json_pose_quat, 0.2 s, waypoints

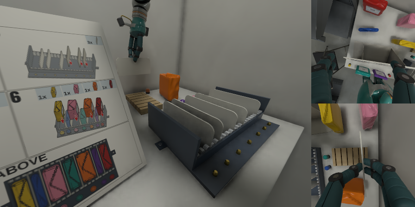R 600 -359 197, 7 19 -98, 98 -22 3, 0, tips 0 -7 145, 12 6 146, -12 7 146. L 508 169 357, 0 0 -100, 0 -100 0, 126, tips 0 75 145, 12 -74 147, -12 -74 147. Base. Head -45 24. Camera 171 -65 202, 65 -64 -41, -71 -71 0
{"right": {"position": [0.600, -0.359, 0.197], "rotation": [0.053, -0.776, -0.622, -0.090], "gripper": 0.000, "thumb": [0.000, -0.007, 0.145], "index": [0.012, 0.006, 0.146], "middle": [-0.012, 0.007, 0.146]}, "left": {"position": [0.508, 0.169, 0.357], "rotation": [0.001, 1.000, 0.002, 0.002], "gripper": 0.126, "thumb": [0.000, 0.075, 0.145], "index": [0.012, -0.074, 0.147], "middle": [-0.012, -0.074, 0.147]}, "base": [0.000, 0.000, 0.000], "head": [-0.783, 0.420]}

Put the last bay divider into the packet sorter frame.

{"right": {"position": [0.508, -0.366, 0.237], "rotation": [0.062, -0.717, -0.691, -0.074], "thumb": [0.000, 0.020, 0.127], "index": [0.012, -0.017, 0.134], "middle": [-0.012, -0.014, 0.135]}, "left": {"position": [0.507, 0.170, 0.357], "rotation": [0.001, 1.000, 0.001, 0.000]}}
